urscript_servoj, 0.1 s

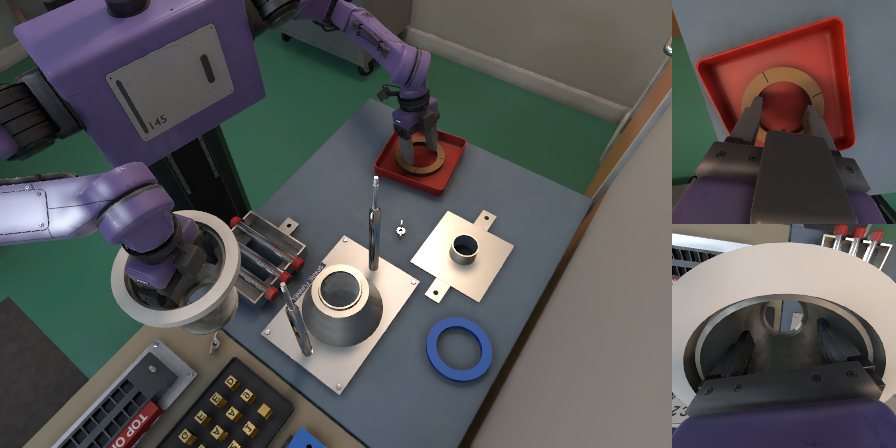R joints 128 51 63 118 -37 -100 61, 428 -178 234, 0 0 -100, -50 87 0, 88. L joints 139 132 30 132 -98 -97 39, 361 407 28, 29 -2 -96, -8 -100 0, 59. Torso joints 740. Base. Camera 805 -171 823, -45 31 -84, 65 76 -6
servoj([2.2338, 0.8870, 1.1073, 2.0566, -0.6378, -1.7492, 1.0671]) # right
rq_move(17) # right
servoj([2.4315, 2.3054, 0.5258, 2.3028, -1.7171, -1.6886, 0.6860]) # left
rq_move(94) # left
set_torso([0.740])
set_base([0.000, 0.000, 0.0000])

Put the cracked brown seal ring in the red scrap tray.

servoj([2.2387, 0.8859, 1.1090, 2.0564, -0.6313, -1.7536, 1.0697]) # right
rq_move(0) # right
servoj([2.4301, 2.3064, 0.5254, 2.3019, -1.7163, -1.6885, 0.6846]) # left
rq_move(60) # left
set_base([0.000, 0.000, -0.0001])
